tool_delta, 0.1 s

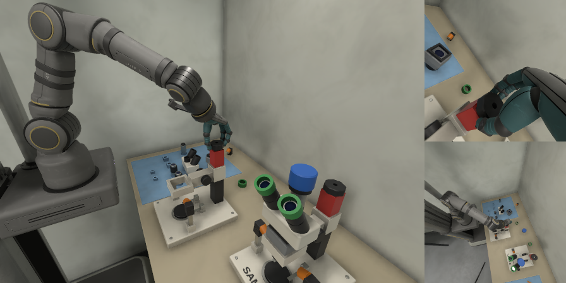R 10 268 535, 0 100 0, 76 0 64, 39, tips 13 14 104, 18 65 105, 4 66 105. Base. Camera 1284, 0 44 90, 100 1 0

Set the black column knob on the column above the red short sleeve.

R500500500500500500513t500492500i500507500m500506500 B500500500
